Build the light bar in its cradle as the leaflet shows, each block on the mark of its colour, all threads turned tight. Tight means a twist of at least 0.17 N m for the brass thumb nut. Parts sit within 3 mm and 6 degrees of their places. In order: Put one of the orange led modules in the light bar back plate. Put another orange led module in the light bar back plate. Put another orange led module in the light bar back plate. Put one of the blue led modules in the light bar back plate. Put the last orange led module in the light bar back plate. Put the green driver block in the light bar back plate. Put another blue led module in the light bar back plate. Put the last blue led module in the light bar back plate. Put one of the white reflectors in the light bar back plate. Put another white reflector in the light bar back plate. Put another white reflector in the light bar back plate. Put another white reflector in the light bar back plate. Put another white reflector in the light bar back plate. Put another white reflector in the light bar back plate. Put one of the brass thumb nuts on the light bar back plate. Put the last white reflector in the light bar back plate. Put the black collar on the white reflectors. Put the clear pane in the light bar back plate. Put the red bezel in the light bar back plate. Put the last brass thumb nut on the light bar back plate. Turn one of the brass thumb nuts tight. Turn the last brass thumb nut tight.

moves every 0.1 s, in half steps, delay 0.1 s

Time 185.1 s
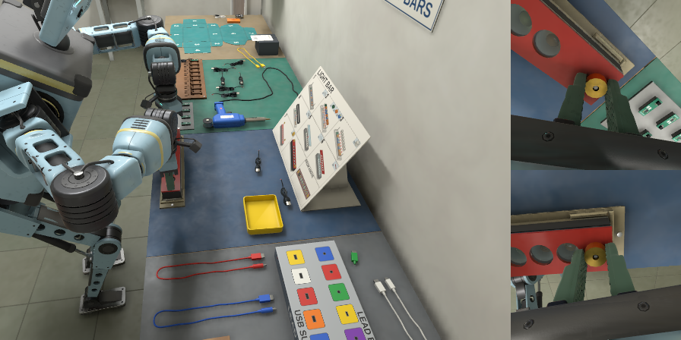C541 R442673431499600500520500402023e425610356 L431674500500600501447499585023e406613572

R503500500499610498500 L502500499500610500500
R503500500499610498500 L502500499500612500500
R503500500499610498500e501500502 L502500499500612500500
R503500500499610498500 L502500499500610500500
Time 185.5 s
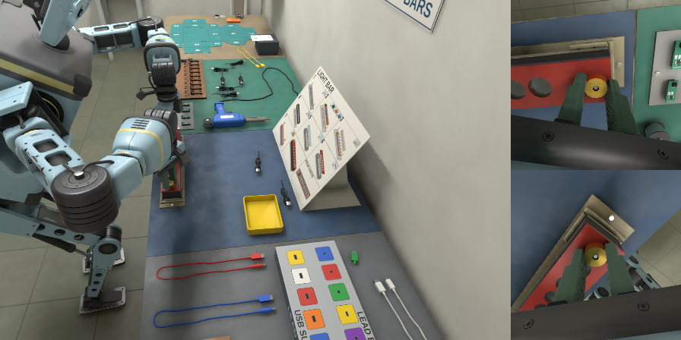C541 R442673431500600500442500418023e425610356 L431674500500600501527499596023e406614572

R503500500499604498500e501496502 L502500499500602500500e500498500
R502500499500566500500 L502500499500564500500
hold
L502500499498504501500
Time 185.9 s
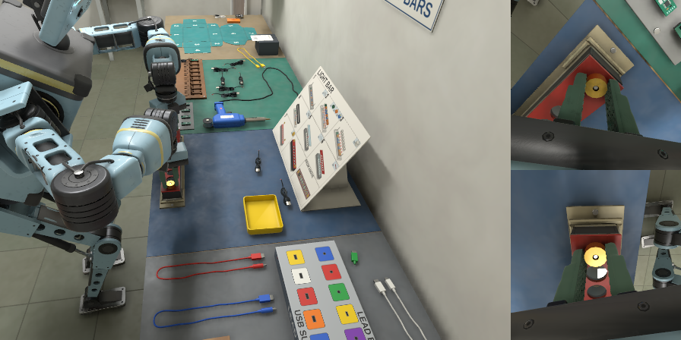C541 R442673431500600500406500465023e425610356 L431674500500600501576499565023e406614572

hold
hold
R502500499500500500510 L502500499500498500510
R502500499500500500508 L502500499500498500508
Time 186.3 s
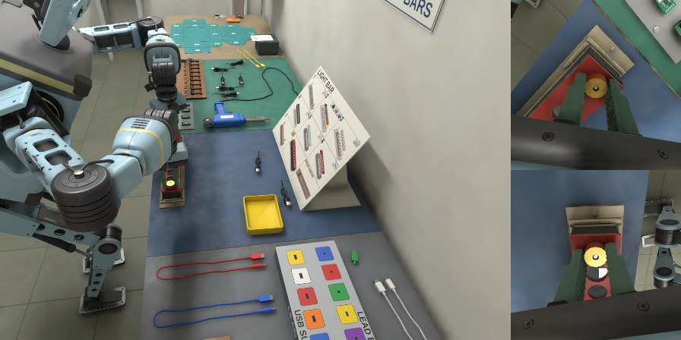C541 R442673431500600500406500466023e425610356 L431674500500600501577500564023e406614572

hold
hold
R498500501500492500500 L498500501500492500500
R498500501500454500500 L498500501500454500500
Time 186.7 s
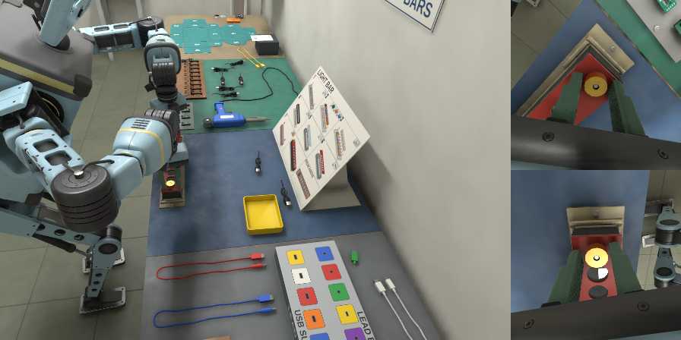C541 R443673431500600500407500464031e425610356 L431674500500600501575500566031e406614572

R500500500500412500500 L500500500500414500500
R500502500500394500500e500498500 L500500500500394500500
R500500500500392500500 L500500500500390500500
R500500500502390499500 L500500500500390500500
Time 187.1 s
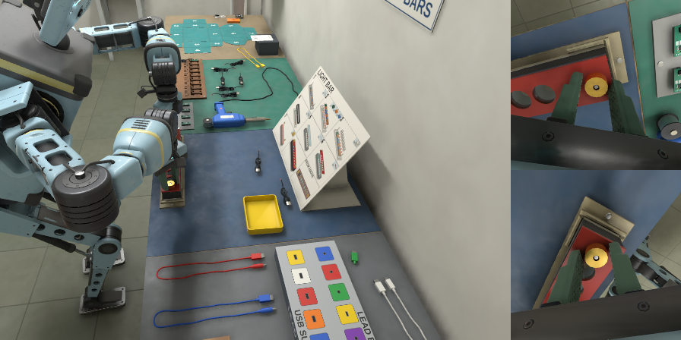C541 R443673431500600500445500416031e425610356 L431674500500600501522499597031e406614572

R500500500500390500500e499498498 L500500500500390500500e500494500
R500500500500390500500 L500500500502390499500
R500500500500390500500 L500500500502390499500
R500500500500388500500e499498498 L500500500500390500500
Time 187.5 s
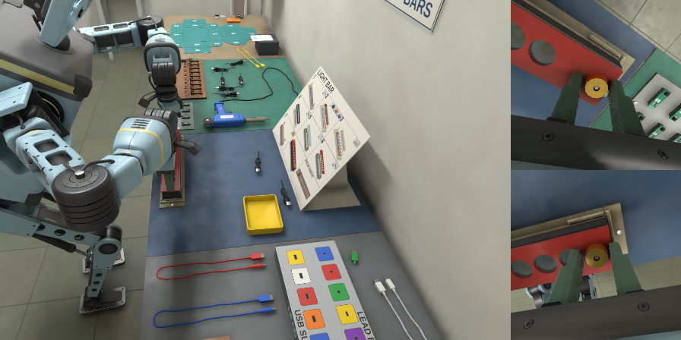C541 R442673431500600500534500406031e425610356 L431674500500600501436499576031e406613572

R500500500500390500500 L500500500500390500500
R500500500501390502500 L500500500500390500500
R500500500501390502500e499500498 L500500500500390500500e500492497
R500500500500390500500 L500500500500390500500
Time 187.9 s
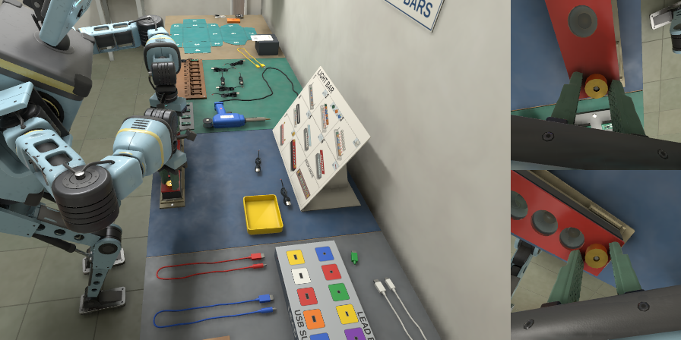C541 R442673431500600500588500452031e425610356 L431674500499600501401499515031e406613572

R500500500500390500500 L500500500499390498500
R500500500500390500500e499500498 L500500500500390500500
R502500499500390500500 L500500500500390500500
R500500500500390500500 L500500500502390499500
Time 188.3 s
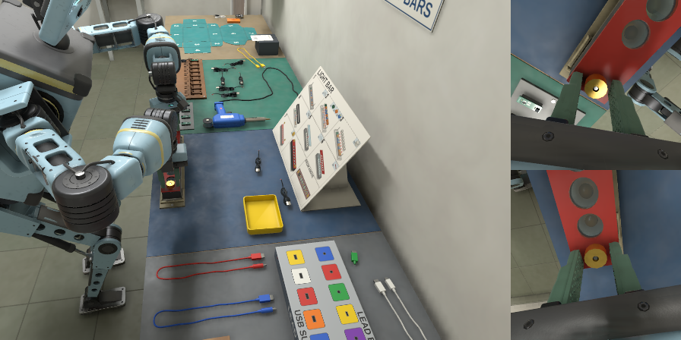C541 R443673431500600500595500532031e425610356 L431674500500600500422500438031e406612572

R500500500501390502500e500498500 L500502500502390499500e502502499
R500500500501390502500 L500500500500390500500e500488497
R500500500500390500500 L500498500500390500500
R500500500500390500500 L500498500500390500500
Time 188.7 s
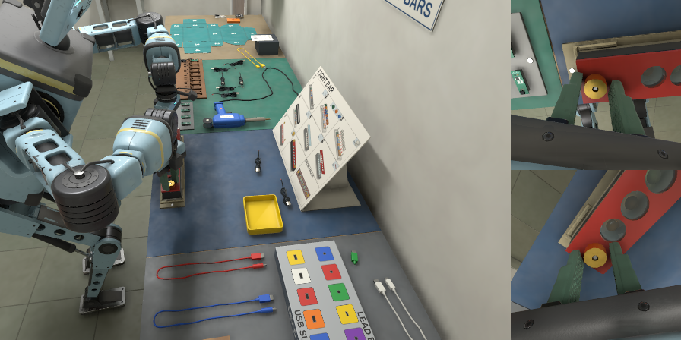C541 R443673431500600500541500591031e425610356 L431674500500600501493501400031e406611572

R500500500500390500500 L499502498500390500500
R500500500500390500500e498498501 L500500500500390500500
R500500500500390500500 L500500500500390500500
R500500500500390500500 L500500500500390500500e500492497
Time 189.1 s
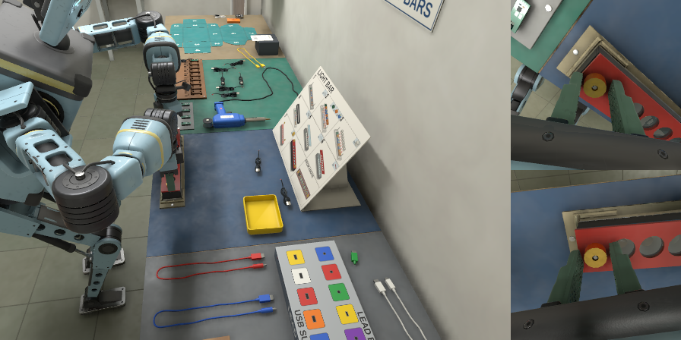C541 R443673431500600500461500592031e425610356 L431674500500600501568500427031e406610572

R500500500501398502482 L500500500500398500482
R500500500500436500500 L500500500500436500500
R500500500500476500500 L500500500500476500500
hold
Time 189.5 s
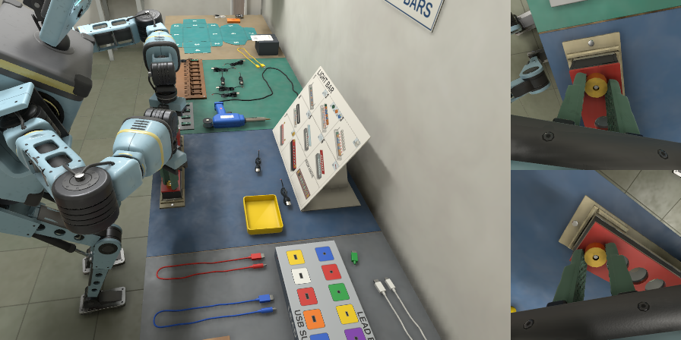C541 R443673431500600500416500555023e425611356 L431674500500600501597500478023e406608572

R500500500500508500500 L502500499500508500500
R500500500500550500500e499496498 L502500499500548500500
R500500500500594500500 L502500499500592500500
R500500500500612500500e500494503 L503500500500614500500
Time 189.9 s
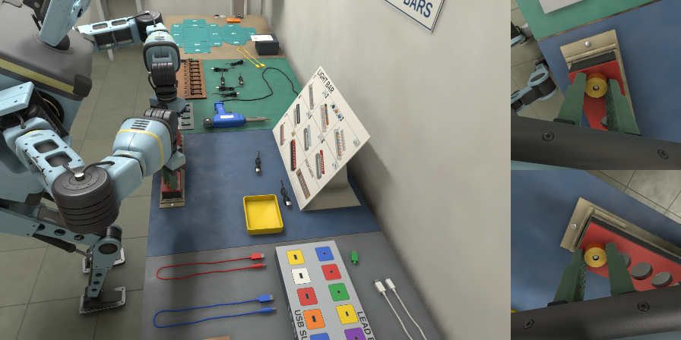C541 R443673431500600500432500574023e425611356 L431674500500600501590500456023e406609572

R500500500500616500500 L503500500500620500500
R500500500500618500500 L503500500500620500500e500502500
R500500500500618500500 L502500499498618501500
R498500501498616501500 L502500499498618501500
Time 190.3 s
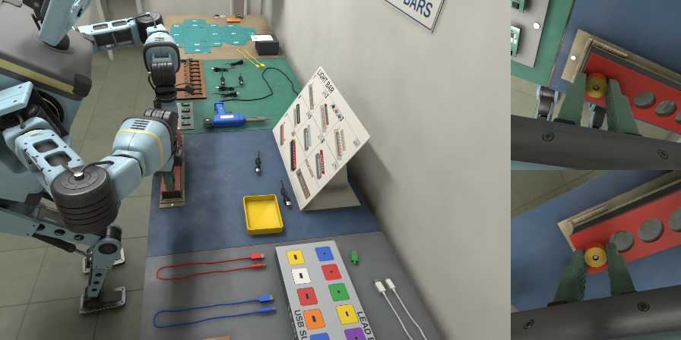C541 R443673431500600501513499599023e425610356 L431674500500600501523501403023e406610572

R498500501498616501500e501496502 L503500498499620498500
R500500503500616500500 L503500498499620498500
R500500503500618500500 L503500498497618500500e500500500
R500500503500618500500 L503500498497618500500
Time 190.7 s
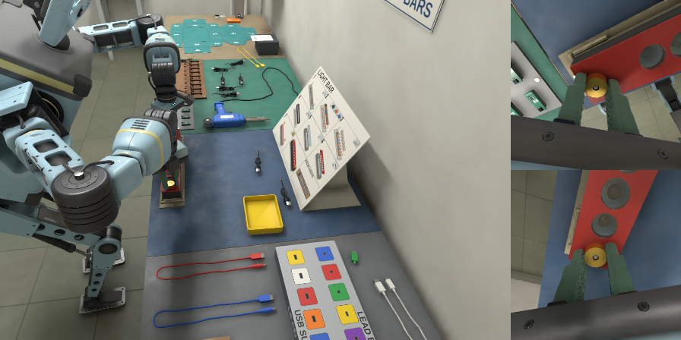C541 R443673431500600500584500554023e425610356 L431674500500600501440501420023e406612572

R500500503500618500500e500496500 L503500498497620500500
R501500502500618500500 L502500496498620501500
R501500502500616500500 L502500496498620501500
R501500502499616498500e502498503 L500500497497618500500
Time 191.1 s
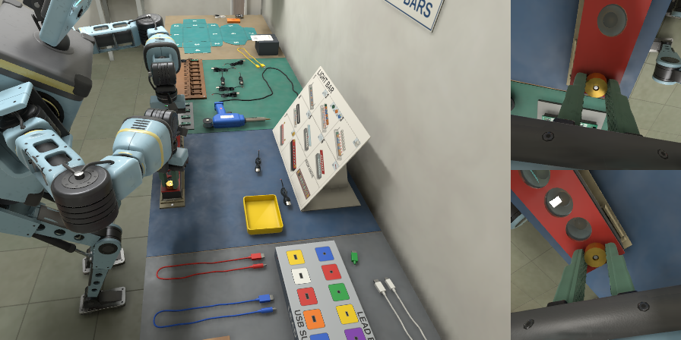C541 R442673431500600500595500470023e425610356 L431674500500600501400500494023e406612572

R501500502499616498500 L500500497497618500500
R501500502500618497500 L500500497498620501500
R501500502500618497500e500496500 L500500497500618500500e502500496
R501500502500618500500 L500500497500618500500
